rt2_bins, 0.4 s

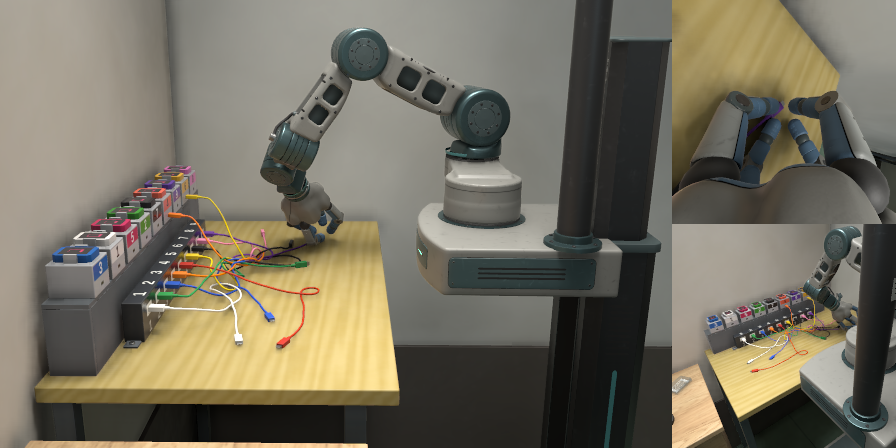R 376 -307 27, -26 -65 -71, -96 23 14, 24, tips 0 -22 158, 22 0 157, 0 21 157, -19 0 156. Base. Camera 267 1257 479, 5 -96 -27, -100 -5 0

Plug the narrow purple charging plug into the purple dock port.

0 128 128 127 128 128 128 231 128 132 128 124 128 128 128 125 128 133 128 128 128 128 128
